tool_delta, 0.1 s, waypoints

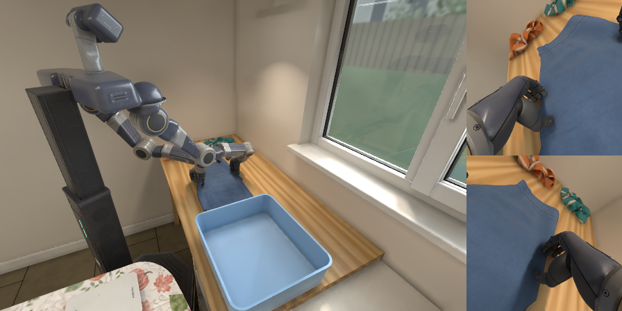R 11 723 1155, 0 100 0, -44 0 90, 46, tips 15 16 124, 21 76 125, 4 77 125, -13 78 121, -28 80 109. L -191 724 1050, 0 100 0, 44 0 -90, 45, tips 14 -17 124, 21 -78 125, 4 -78 125, -13 -78 122, -28 -79 109. Base. Camera 1542, 0 46 89, 100 0 0

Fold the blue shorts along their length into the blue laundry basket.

R501498506500501501499t500501500i501501500m501500501l500500500 L501498504500499500501t501501500i500500500m500500500r500500500l500500500 B500500500
